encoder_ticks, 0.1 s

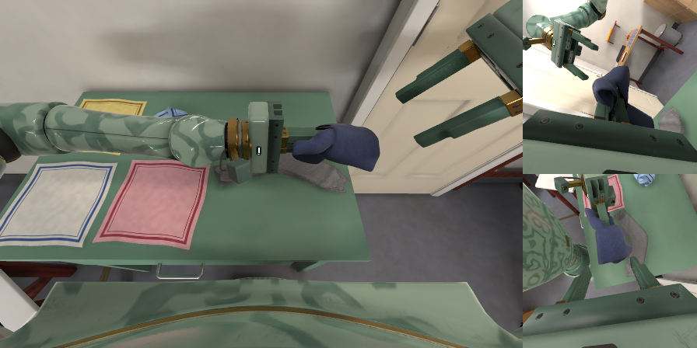R joints 116 76 -81 130 -80 91 -56, 354 -205 1117, 3 56 -83, 100 -5 0, 70. L joints 85 34 -97 126 -60 -6 -125, 362 -102 1053, 2 -100 -2, -18 2 -98, 6. Torso joints 285. Base. Head 0 60. Camera 155 0 1303, 50 0 -87, 0 -100 0
3369,2912,1130,3528,1136,3085,1405,70,3014,2438,947,3478,1363,1975,629,6,285,0,0,2048,2049,2731

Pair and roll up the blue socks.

3370,2912,1130,3529,1136,3085,1406,70,2939,2439,1031,3461,1260,2070,568,0,285,0,0,2048,2049,2730
